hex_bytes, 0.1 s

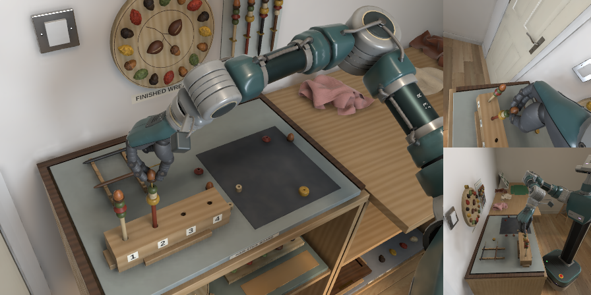R -99 565 549, 0 100 0, -97 0 24, 10, tips 15 33 124, 24 59 125, 6 58 126, -10 43 56, -22 42 51. Base. Camera 785, 3 67 74, 100 -5 0

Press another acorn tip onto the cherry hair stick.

8057FA820800800800FFF800800800800800800800800800800800800800800800800800800
